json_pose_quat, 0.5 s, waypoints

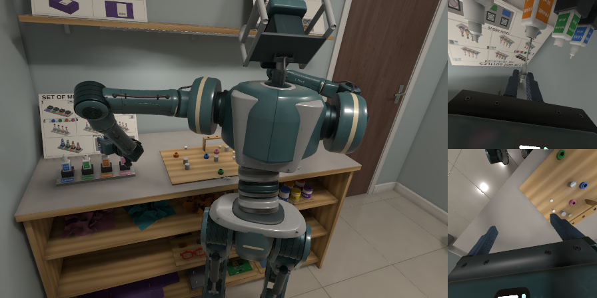R 416 3 256, 0 0 -100, 0 100 0, 110. L 161 658 165, 48 87 -9, -88 48 1, 17. Base. Camera -767 36 663, 89 11 -44, 17 -98 8
{"right": {"position": [0.416, 0.003, 0.256], "rotation": [0.000, 0.000, 1.000, 0.000], "gripper": 0.110}, "left": {"position": [0.161, 0.658, 0.165], "rotation": [0.578, -0.371, 0.639, 0.347], "gripper": 0.017}, "base": [0.000, 0.000, 0.000]}

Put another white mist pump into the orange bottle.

{"left": {"position": [0.160, 0.657, 0.142], "rotation": [0.578, -0.372, 0.639, 0.346], "gripper": 0.014}}
